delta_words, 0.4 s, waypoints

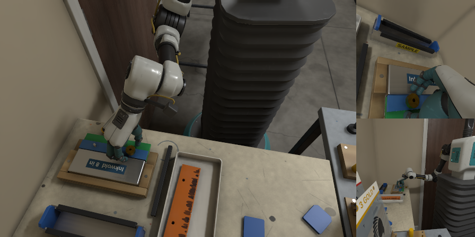R -143 554 281, 0 100 0, -66 0 -75, 39, tips 15 20 125, 24 73 126, 6 73 126, -10 40 60, -22 41 54. Base. Camera 610, -2 82 57, 100 2 0

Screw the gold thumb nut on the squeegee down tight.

R left 3 down 1 near 4 close 1t500501500i500500500r500500505l501499505 B500500500
